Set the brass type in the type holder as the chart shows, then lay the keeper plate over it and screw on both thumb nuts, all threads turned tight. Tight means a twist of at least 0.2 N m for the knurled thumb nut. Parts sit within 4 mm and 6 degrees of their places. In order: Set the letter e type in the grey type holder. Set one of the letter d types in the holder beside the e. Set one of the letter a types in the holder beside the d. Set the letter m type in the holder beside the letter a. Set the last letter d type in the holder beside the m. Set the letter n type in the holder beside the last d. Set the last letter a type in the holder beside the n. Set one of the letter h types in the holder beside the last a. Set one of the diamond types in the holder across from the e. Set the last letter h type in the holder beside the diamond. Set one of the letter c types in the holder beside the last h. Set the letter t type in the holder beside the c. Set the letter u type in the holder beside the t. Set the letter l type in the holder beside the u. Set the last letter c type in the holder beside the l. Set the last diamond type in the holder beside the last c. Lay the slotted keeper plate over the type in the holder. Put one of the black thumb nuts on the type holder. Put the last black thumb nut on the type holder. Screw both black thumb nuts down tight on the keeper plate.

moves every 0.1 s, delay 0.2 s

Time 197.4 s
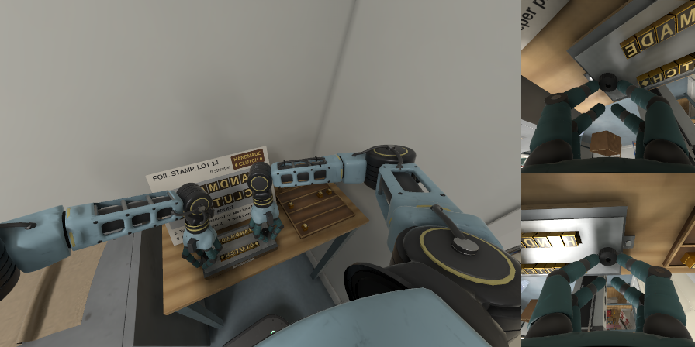C544 R506636317511596473593500537022t518481631i519519631m481512629r481488629e574567324 L458636297496595471599500485021t519519631i519481631m481487629r481512629e410554263 E472545

R502498499500486500500t500500499i500499500m500499500r500501500 L501498499501485500500t500499500i500501500m500501500r500499500
R503497500500469500500t500498500i500502500m500501500r500499500 L503497499500469500500t500502500i500498500m500499500r500501500
R504498502501450500500t500496500i500504500m500503500r500497500e482496507 L505498499500449500500t500504500i500496500m500497500r500504500
R505498504501434500500t500494501i500506500m500508501r500491501e479495508 L507499501500434500500t500506500i500495500m500492501r500508501
R504499506500425499500t500496500i500504499m500508501r500491501e479494508 L507499502500425500500t500503500m500491501r500508501
R503499507500422499500i500502500m500507501r500492501e483494506 L506499504500422500500i500498500r500507501
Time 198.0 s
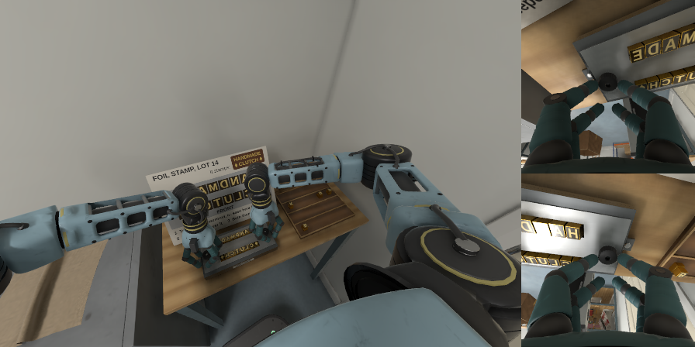C544 R507636318517596477580501560026t518479631i519521631m481514629r481487629e572567326 L459636297504596471599500512026t519521631i519479631m481486629r481514629e408553262 E472545

R501499508500421499500m500505501e488492505 L505499506500421500500m500495501
R500499508500421500500r500497501e494492503 L504499507500421499500r500503501
R498499508500421500500e500490502 L503499507500421499500
R496499507500421500500e506488501 L501499507500421499500
R495499506501421500500m500501500r500499500 L499499507500420499500m500499500
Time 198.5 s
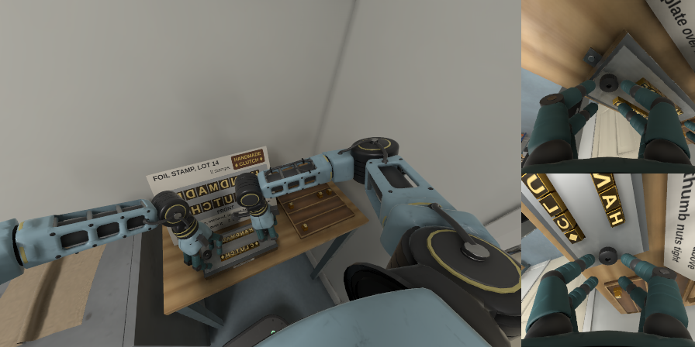C544 R508636322529596504487500599034t518475631i519525631m481523631r481477631e566564328 L462636300526596489538500592033t519524631i519475631m481477631r481523631e400551255 E472545

R494499504501421500500 L498499507500420499500
R492500502501421499500 L496500506500420499500
R492501500500424499500t500504500i500494500m500496500r500505500 L496500504500424499500t499495500i500505500m500504500r500495500
R492501499500431499500e523488493 L495500503501431499500
R494500499500447500500t500504500i500494500m500496500r500505500 L495500502501447499500t500495500i500505500m500504500r500495500e504511505
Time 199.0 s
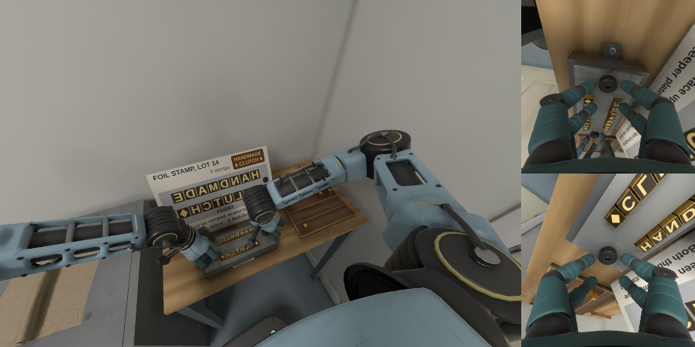C544 R506636325509596527406500534034t518475631i519525631m481524631r481475631e571560327 L461636304521596518436500577033t519524631i519475631m481476631r481524631e398543253 E472545

R496499499501468500500t500504500m500496500r500504500 L497500501501467499500t500499500i500502500r500499500e500512502
Rt500502499i500494498m500496499r500504499 Lt500495498i500508497m500507498r500492497
R499500498500495500500t500509496i500483493m500485494r500515494 Lt500489496i500516494m500515495r500484494
Rt500516493i500473487m500476489r500524488 Li500516494m500515495
Lt500489497i500517494m500511496r500489496
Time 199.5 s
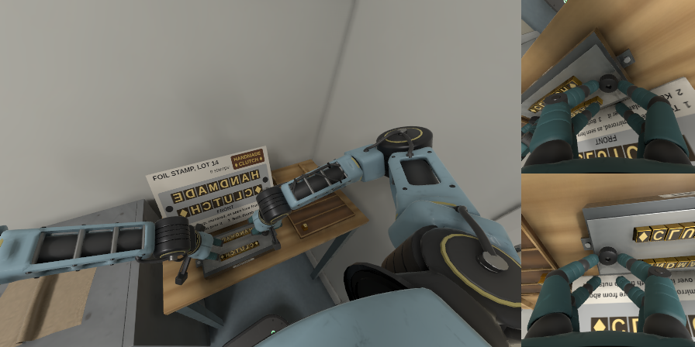C544 R503636325491596528405500468023t518480631i519519632m481519631r481482631e578557325 L459636305506596528402500520023t518520631i519481631m481481630r481518631e399545255 E472545

Rt500516494i500474488m500488494r500512494 Lt500490497i500516495m500504499r500496499
R501499499500502500500t500514496i500477490m500491497r500509497 L500499498500503500500t500491498i500513496m500501500r500500501
R502499499500516500500t500513496i500478491m500493497r500508497 L502499498500516500500t500492498i500512497m500499501r500501501
R504500499500533500500t500512496i500479491m500493497r500507497 L503500497500533500500t500493498i500510497m500498501r500502501
R506500499500552500500t501510497i500481493m500495498r500505498 L505500496500551500500t500495498i500508497m500496501r500504501e496494495
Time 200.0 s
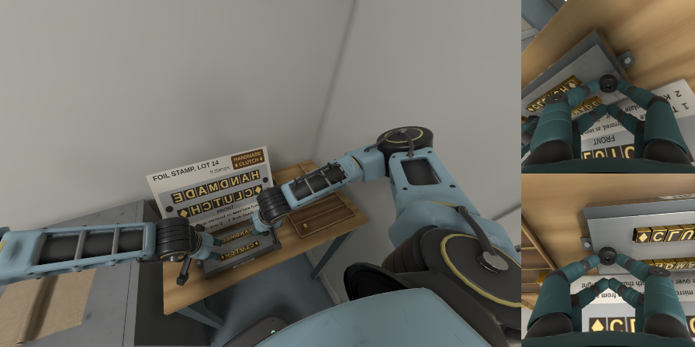C544 R503636325491596527406500467019t518482629i519517630m481506626r481495626e578557325 L459636305506596528402500519020t518518631i519482631m481492627r481506627e399546255 E472545

R508500498500564500500t501508498i500484494m500498499r500502499 L506500494501564500500t500496499i500506498m500495502r500505502
R508500496501572500500t501507498i500485495m500499500r500501500e475513507 L505500493501572500500i500505498m500495501r500505501
R508500494501575500500t500506498i500487495m500501500r500499500e476510506 L505499492501575500500t500495499i500506498m500498501r500502501
R507500493501576499500t500506499i500488496m500502501r500498501 L504499491501576499500t500494499i500508498m500501500r500499500
R506500491500576499500t500505499i500489497m500502501r500498501 L503499490500577499500t500493498i500510497m500503499r500497499
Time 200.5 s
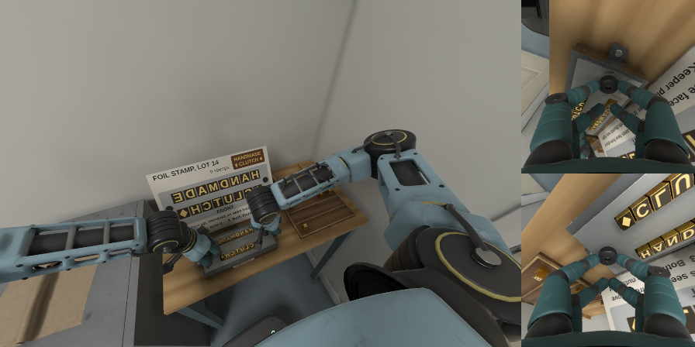C544 R506636325509596527405500532020t519482630i519518631m481507627r481494627e571560327 L461636304521596519434500575021t519519631i519482631m481487629r481511629e398544253 E472545

R504499490500576500500m500502501 L501499490500577499500
R502500490500577500500t500505499i500490497m500502501r500498501 L499499490500577499500t500494498i500508498m500500499r500499500
R501500490501577500500t500504499i500491497m500503501r500498501e501508498 L498499490500577499500t500495498i500506498m500498500r500502500
R499500490500577499500t500503499m500503501r500497501 L496500491500577499500t500496499i500505498m500497501r500503501
R497500490500576499500i500492498m500503501r500497501 L494500492500577500500
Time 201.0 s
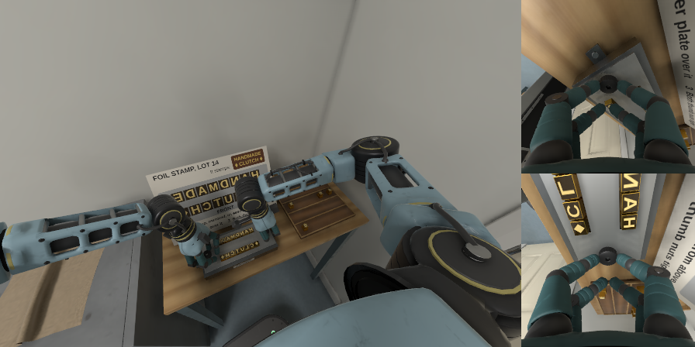C544 R508636322528596505480500598021t518481631i519518631m481510628r481491628e567565328 L462636300527596491532500595021t519519631i519482631m481489628r481509628e399551255 E472545

R495499491500575500500i500493498 L493500493500576500500t500493498i500509497m500502500r500498500
R495500492500570500500i500492497m500501500r500499500 L493499495500570500500t499492497i500511496m500505498r500496498
R495500494500560500500t501504499i500490496m500499499r500501499 L493499496500560500500
R496500496500541500500i500489496m500498499r500502499 L495499497500541501500t499493498m500502499r500498499
R497499497t500506498i500488496m500496498r500504498 L497499498500523501500
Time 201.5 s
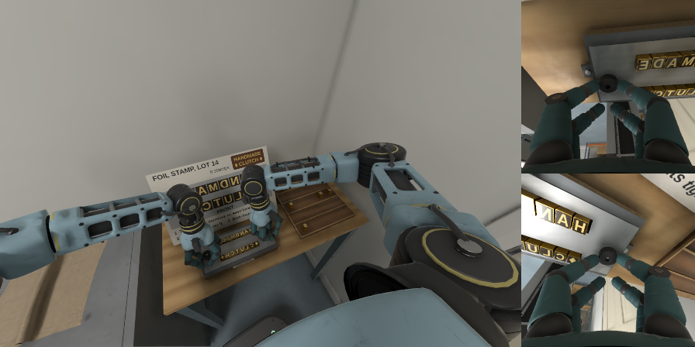C544 R507636318520596479574500567021t518481630i519519631m481513629r481488629e571567326 L459636297507596472598499521021t519519631i519481631m481489629r481510628e407554261 E472545

R498499498500509500500t500507498i500487496m500495499r500505499 L498500498
Rm500496499r500504499
L499500498
Rt500506498i500488496m500501500r500499500
R500499499500495500500t500503499i500494498m500501500r500499500 L500499498501495500500t500497499i500505498
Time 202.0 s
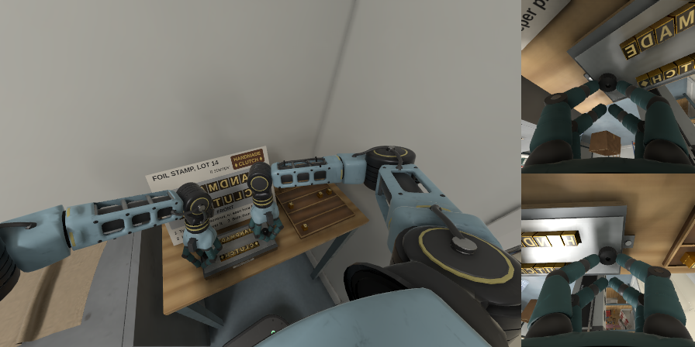C544 R506636317511596473593500537021t518481630i519518631m481508628r481493628e574568324 L458636297496595470599499485020t518518630i519481631m481491627r481508627e410554263 E472545

R501498499500486500500t500499500i500500499m500499500r500501500e494497503 L501498498501485500500t500501500i500501500e497497500
R503497500500469500500t500498500i500502500m500502500r500498500 L503497498501469500500t500502500i500498500m500498500r500502500
R504497502501449500500t500496500i500504500m500504500r500496500 L505498499500449501500t500504500i500496500m500495500r500505500
R505498504501434500500t500494500i500505500m500510501r500489501 L506499501500434501500t500505500i500495499m500491501r500510501
R504499506500425499500t500497501m500511503r500487503e480493508 L507499503500425500500i500497500m500490503r500512503
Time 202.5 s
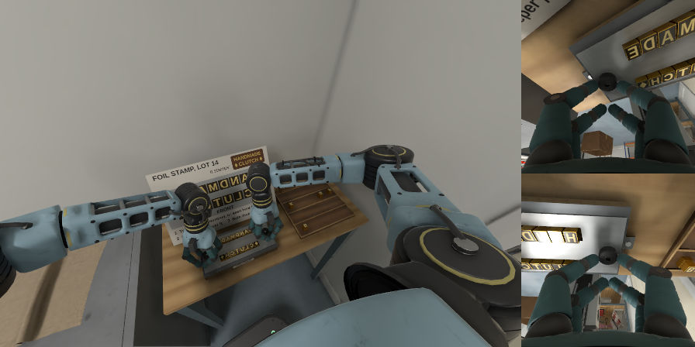C544 R506636317514596474587500548024t518480630i519520631m481509628r481493628e573567325 L458636297500596471600499498024t518519630i519479631m481490628r481508627e409553263 E472545

R503499507500422499500m500510503r500489503 L506499505500422500500m500491503r500510503
R502499508500421499500m500507502r500492502 L505499506500421499500m500493502r500507502
R500499508500421500500m500505501 L504499507500421499500r500504501e481489483
R498499508500421500500 L503499507500421499500r500503501e486482486
R496499507500421500500e505489501 L501499507500421499500e490478490
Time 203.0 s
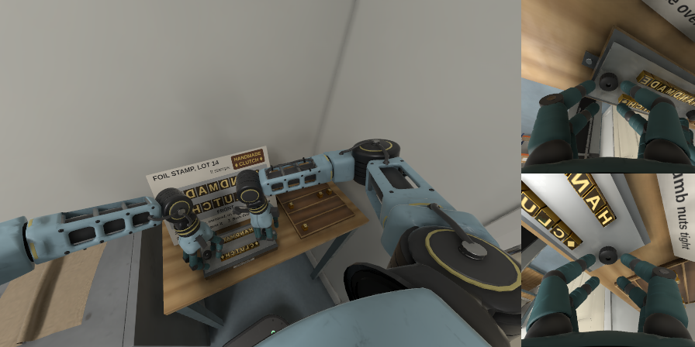C544 R508636321529596497508500600033t518476631i519525631m481521630r481478630e567565328 L462636299523596483558500582032t518524631i519475631m481478630r481521630e401552257 E472545

R494499506501421500500e510489499 L499499507500420499500
R493499505501421499500e515485498 L497499507500420499500t500500501
R492501502501421499500t500499500 L496500506500420499500
R492501501500424499500t500506500i500495500m500495500r500504500 L495500504500424499500t500496500i500505500m500504500r500495500
R493501499500431500500t500506500 L495501503500431499500t500495500
